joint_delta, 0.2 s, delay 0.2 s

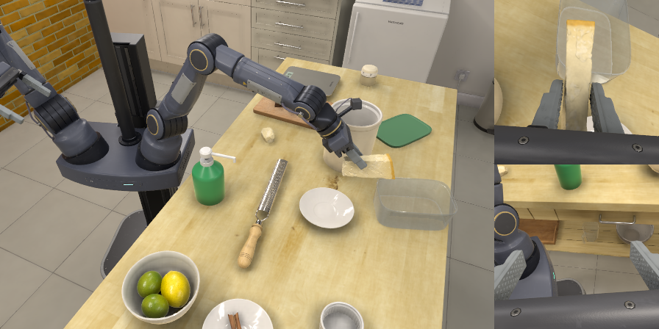R joints -51 -12 -26 101 24 75 118, 305 -62 288, 3 80 -61, 99 -9 -7, 110. L joints 49 16 -20 67 159 -37 37, 266 815 149, 10 69 -71, 99 1 14, 28. Torso joints 521. Camera 1068 608 823, -74 -10 -67, -13 99 -1

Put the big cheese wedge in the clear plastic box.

R500500500498500502501500 L655652686242445442489494 T499
